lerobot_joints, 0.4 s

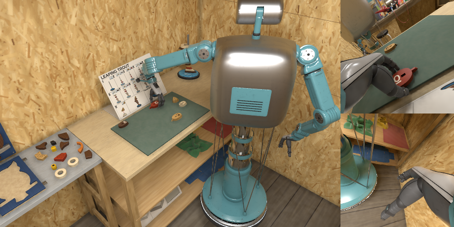R joints -31 28 -17 80 43 -19 -23, 100 -281 638, -28 3 -96, 91 34 -25, 96, tips 15 -12 123, 21 106 124, 4 106 125. L joints -6 72 -19 65 99 -94 -140, 160 569 876, -18 10 -98, 49 87 0, 60, tips 15 -9 125, 21 -84 126, 4 -84 125. Torso joints 421. Base. Camera -1300 96 1950, 77 20 -61, 21 -98 -5
{"right_j1.pos": -30.8, "right_j2.pos": 27.6, "right_j3.pos": -17.4, "right_j4.pos": 79.6, "right_j5.pos": 42.9, "right_j6.pos": -19.0, "right_j7.pos": -23.3, "right_grip.pos": 100, "right_thumb_x.pos": 15.1, "right_thumb_y.pos": -12.0, "right_thumb_z.pos": 123.1, "right_index_x.pos": 21.2, "right_index_y.pos": 105.6, "right_index_z.pos": 124.2, "right_middle_x.pos": 4.1, "right_middle_y.pos": 106.2, "right_middle_z.pos": 125.3, "left_j1.pos": -5.7, "left_j2.pos": 71.7, "left_j3.pos": -18.7, "left_j4.pos": 65.4, "left_j5.pos": 98.7, "left_j6.pos": -93.5, "left_j7.pos": -140.3, "left_grip.pos": 62, "left_thumb_x.pos": 14.6, "left_thumb_y.pos": -9.2, "left_thumb_z.pos": 124.7, "left_index_x.pos": 20.9, "left_index_y.pos": -83.7, "left_index_z.pos": 125.6, "left_middle_x.pos": 3.8, "left_middle_y.pos": -84.3, "left_middle_z.pos": 124.8, "t1.pos": 420.9, "forward.pos": 0.0, "left.pos": 0.0, "turn_left.pos": 0.0}

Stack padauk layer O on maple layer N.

{"right_j1.pos": -30.9, "right_j2.pos": 27.5, "right_j3.pos": -17.2, "right_j4.pos": 79.8, "right_j5.pos": 42.6, "right_j6.pos": -19.2, "right_j7.pos": -23.2, "right_grip.pos": 100, "right_thumb_x.pos": 15.0, "right_thumb_y.pos": -11.9, "right_thumb_z.pos": 123.1, "right_index_x.pos": 21.2, "right_index_y.pos": 105.6, "right_index_z.pos": 124.3, "right_middle_x.pos": 4.0, "right_middle_y.pos": 106.2, "right_middle_z.pos": 125.3, "left_j1.pos": -5.9, "left_j2.pos": 71.7, "left_j3.pos": -18.7, "left_j4.pos": 65.3, "left_j5.pos": 98.5, "left_j6.pos": -93.2, "left_j7.pos": -140.5, "left_grip.pos": 54, "left_thumb_x.pos": 15.6, "left_thumb_y.pos": -13.2, "left_thumb_z.pos": 124.7, "left_index_x.pos": 21.0, "left_index_y.pos": -79.7, "left_index_z.pos": 125.6, "left_middle_x.pos": 3.8, "left_middle_y.pos": -79.8, "left_middle_z.pos": 125.3, "t1.pos": 420.7, "forward.pos": 0.0, "left.pos": 0.1, "turn_left.pos": 0.0}
